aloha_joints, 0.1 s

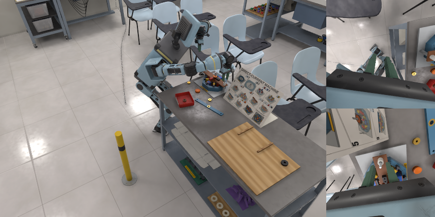R joints 145 11 -95 50 -75 101 74, 655 -115 150, 0 0 -100, -56 -83 0, 31. L joints 156 56 -76 135 130 -103 119, 309 218 184, 1 0 -100, 53 -85 1, 25. Torso joints 253. Base. Camera 956 -1867 1395, -34 66 -67, 91 42 -4
[2.727, 0.974, -1.319, 2.361, 2.277, -1.802, 2.077, 0.22, 2.529, 0.191, -1.653, 0.879, -1.316, 1.759, 1.290, 0.28, 0.253, 0.000, 0.000, 0.000]

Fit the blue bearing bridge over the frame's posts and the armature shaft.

[2.727, 0.971, -1.319, 2.360, 2.277, -1.802, 2.078, 0.22, 2.556, 0.217, -1.644, 0.887, -1.309, 1.790, 1.268, 0.43, 0.253, 0.000, 0.000, 0.000]
